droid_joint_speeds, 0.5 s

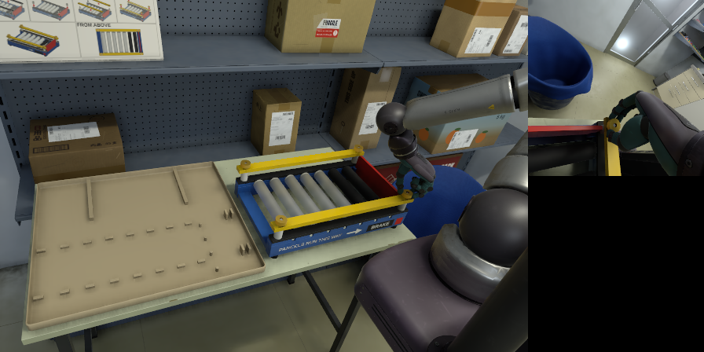R joints 64 60 65 116 96 -91 -18, 383 -196 128, 1 0 -100, -48 -88 -1, 19, tips 15 30 124, 24 62 126, 6 65 126, -10 40 61, -21 40 55. Torso joints 670. Base. Camera -156 539 710, 71 -38 -59, -39 -91 13

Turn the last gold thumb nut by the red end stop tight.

[0.09, 0.16, -0.07, -0.58, 0.91, -0.07, 1.16, 0.96, -0.001, -0.002, 0.002, 0.000, 0.000, 0.000, 0.000, 0.000, 0.000, 0.000, 0.002, -0.008, -0.001, 0.003, -0.005, 0.001, 0.000, 0.000, 0.000]
